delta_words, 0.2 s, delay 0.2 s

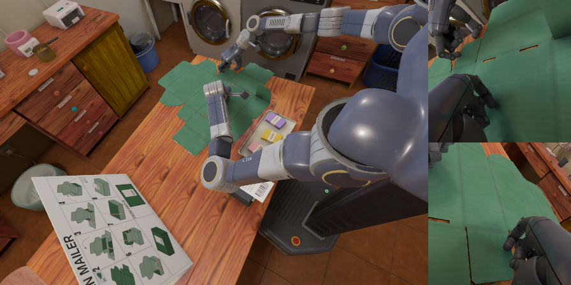R 3 730 822, -12 99 -4, -94 -13 -31, 30, tips 16 16 107, 16 78 108, 6 44 74, -10 40 66, -22 39 60. L -16 731 606, 0 100 0, -17 0 -99, 30, tips 16 -16 107, 16 -78 107, 6 -43 74, -10 -40 66, -21 -39 60. Base. Camera 1550, -9 87 49, 99 10 0

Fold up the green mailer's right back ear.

R left 5 up 3 near 4 tipnear 1 tipleft 3 open 1t500499500i500500500m500500501r500500500l501500499 L down 9 near 1 tipnear 1 open 4t500501501i498494502m500500499r500500499l500500500
